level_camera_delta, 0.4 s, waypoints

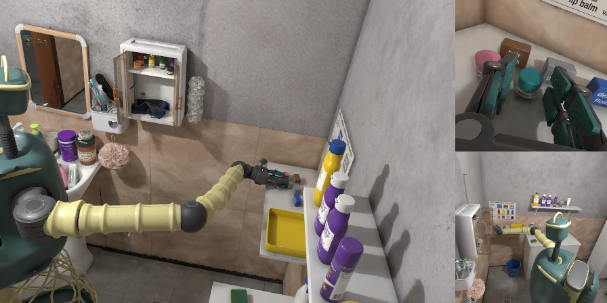R 386 1069 1405, 96 26 11, 12 0 -99, 45. Base. Camera 2110, 6 55 83, 99 -11 0

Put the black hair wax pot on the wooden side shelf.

R375397489500485500497 B500500500
